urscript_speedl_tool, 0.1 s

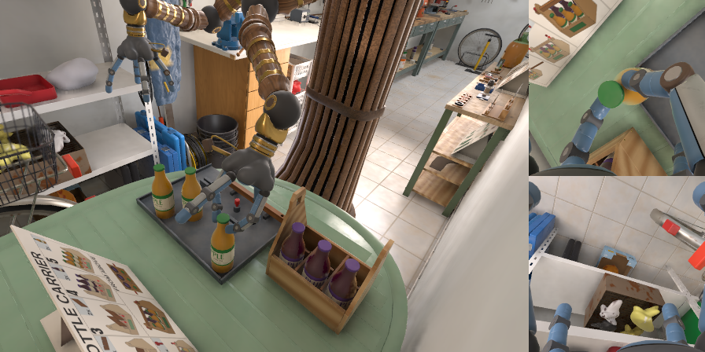R -417 442 1066, -3 100 -9, -89 -7 -44, 195, tips 0 -110 179, 109 0 179, 0 109 179, -109 0 179. L -45 496 468, -39 82 -43, -74 0 67, 23, tips 0 21 178, 137 0 165, 0 -21 178, -136 0 166. Base. Camera 1384, 6 60 79, 100 -10 0

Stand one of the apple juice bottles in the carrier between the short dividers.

speedl(in_tool([0.000, 0.000, 0.000, 0.00, 0.00, 0.00]), a=5) # right
rq_move(0) # right
set_thumb([0.000, 0.000, 0.000]) # right
set_index([0.000, 0.000, 0.000]) # right
set_middle([0.000, 0.000, 0.000]) # right
set_ring([0.000, 0.000, 0.000]) # right
speedl(in_tool([0.023, -0.001, -0.033, 0.00, 0.00, 0.00]), a=5) # left
rq_move(245) # left
set_thumb([0.000, 0.000, 0.000]) # left
set_index([-0.027, 0.000, 0.008]) # left
set_middle([0.000, 0.000, 0.000]) # left
set_ring([0.030, 0.000, 0.009]) # left
set_base([0.000, 0.000, 0.00])
